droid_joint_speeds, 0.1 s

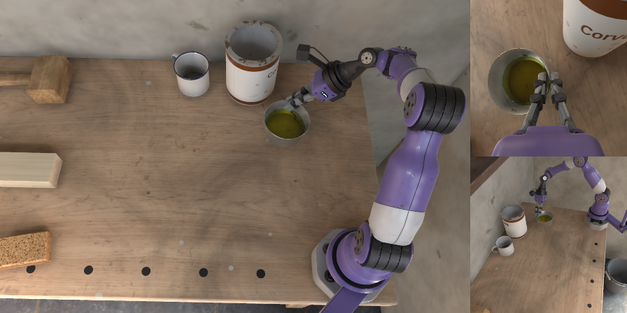R joints 55 34 95 -54 41 135, 328 -169 94, 45 41 -79, 54 -83 -12, 4. Camera 80 266 799, 30 -31 -90, -69 -72 2

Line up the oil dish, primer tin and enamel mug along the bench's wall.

[0.22, -0.22, 0.32, 0.26, -0.30, 0.19, 1.00]
